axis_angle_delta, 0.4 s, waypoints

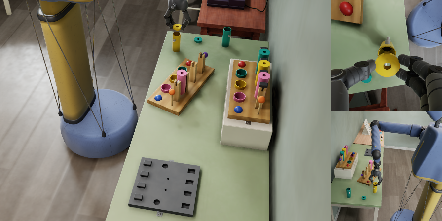R 534 91 161, 0 -1 -100, -99 17 0, 38, tips 0 -31 176, 15 30 178, -15 28 177. Base. Camera 998 -1730 1353, -20 68 -70, 96 28 1

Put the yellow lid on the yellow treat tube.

position: 0.0 -0.3 -0.5; rotation: 0.74 -0.64 0.18 0.2; gripper: 2.3; thumb: 0.0 1.2 -0.3; index: 0.0 -1.2 -0.3; middle: 0.0 -0.8 -0.2
base: 0.0 0.0 0.0
